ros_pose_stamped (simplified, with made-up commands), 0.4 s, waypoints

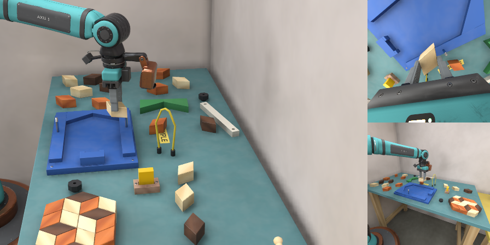R 496 -400 137, 0 0 -100, 51 86 0, 41. Base. Camera 111 -1746 757, 37 82 -44, 91 -41 0
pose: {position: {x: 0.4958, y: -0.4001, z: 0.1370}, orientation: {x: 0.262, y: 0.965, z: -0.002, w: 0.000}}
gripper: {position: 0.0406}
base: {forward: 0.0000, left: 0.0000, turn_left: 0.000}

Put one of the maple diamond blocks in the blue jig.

pose: {position: {x: 0.5073, y: -0.2946, z: 0.1051}, orientation: {x: 0.383, y: 0.924, z: 0.001, w: 0.001}}
gripper: {position: 0.0296}
base: {forward: 0.0002, left: -0.0001, turn_left: 0.000}
